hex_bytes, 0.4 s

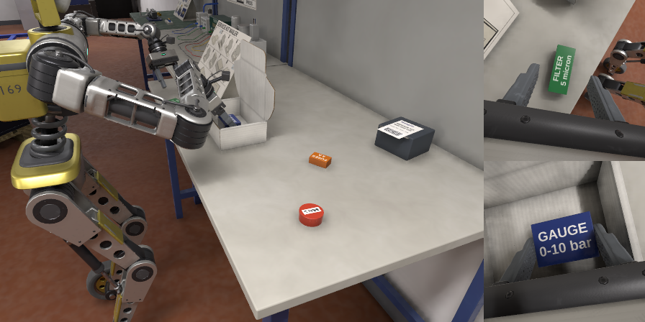R -48 465 1022, 54 82 20, 36 0 -93, 74. L -273 424 1287, 38 82 -43, -75 0 -66, 66. Base. Camera 528, 0 52 85, 100 1 0

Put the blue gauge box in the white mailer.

72F7FE92380080080068B800800800800800800670800800800
